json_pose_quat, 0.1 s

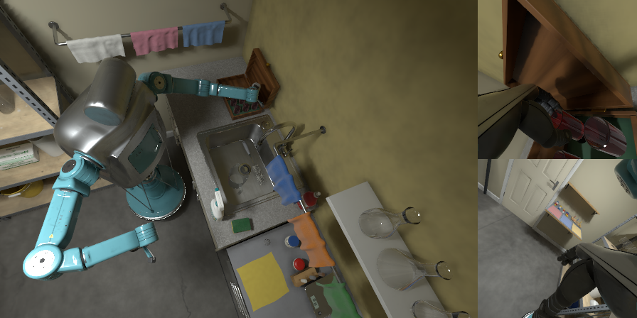R 291 -402 192, 0 0 -100, -82 -58 0, 96, tips 15 -12 123, 21 106 124, 4 106 125. L 433 676 94, -18 24 -96, 0 -97 -24, 35, tips 15 -20 124, 22 -70 126, 4 -70 125. Base. Camera 574 -333 1278, -3 42 -91, 91 39 15
{"right": {"position": [0.291, -0.402, 0.192], "rotation": [0.001, -0.888, 0.459, -0.001], "gripper": 0.096, "thumb": [0.015, -0.012, 0.123], "index": [0.021, 0.106, 0.124], "middle": [0.004, 0.106, 0.125]}, "left": {"position": [0.433, 0.676, 0.094], "rotation": [0.121, -0.989, -0.012, 0.088], "gripper": 0.035, "thumb": [0.015, -0.020, 0.124], "index": [0.022, -0.070, 0.126], "middle": [0.004, -0.070, 0.125]}, "base": [0.000, 0.000, 0.000]}

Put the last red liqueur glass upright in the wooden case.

{"left": {"position": [0.433, 0.676, 0.092], "rotation": [0.120, -0.989, -0.012, 0.087], "gripper": 0.020, "thumb": [0.016, -0.037, 0.121], "index": [0.020, -0.059, 0.123], "middle": [0.005, -0.066, 0.124]}}
